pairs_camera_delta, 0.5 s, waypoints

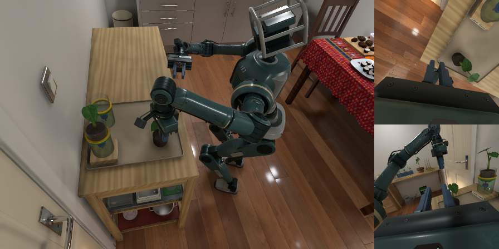R -37 -214 959, -3 78 -63, -100 -8 -5, 26. L -80 40 760, -8 63 77, -48 -70 53, 12. Base. Camera 870, 8 -64 -77

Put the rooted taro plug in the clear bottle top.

R: position x=-1 y=+0 z=+0 rotation rx=+0.0 ry=+0.0 rz=+0.0 | L: position x=-1 y=+0 z=+0 rotation rx=-0.1 ry=+0.1 rz=-0.1 | base forward=+1 left=+0 turn_left=+0.0
